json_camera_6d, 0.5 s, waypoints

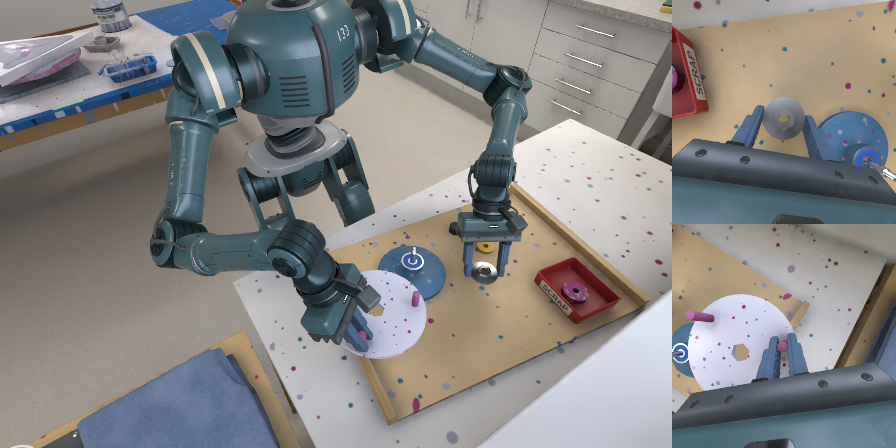R 42 183 612, 45 73 52, -39 68 -62, 12. L 304 94 789, 4 93 37, -100 2 7, 55. Base. Camera 722, -6 -70 -72
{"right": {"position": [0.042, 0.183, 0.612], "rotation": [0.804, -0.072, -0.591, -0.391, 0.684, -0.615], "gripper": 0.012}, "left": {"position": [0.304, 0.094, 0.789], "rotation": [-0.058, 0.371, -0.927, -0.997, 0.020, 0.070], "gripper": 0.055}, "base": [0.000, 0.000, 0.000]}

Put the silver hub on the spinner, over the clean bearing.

{"right": {"position": [0.042, 0.183, 0.612], "rotation": [0.803, -0.071, -0.592, -0.391, 0.687, -0.612], "gripper": 0.000}, "left": {"position": [0.213, 0.032, 0.765], "rotation": [-0.204, 0.362, -0.909, -0.979, -0.092, 0.183], "gripper": 0.044}, "base": [0.000, 0.000, 0.000]}
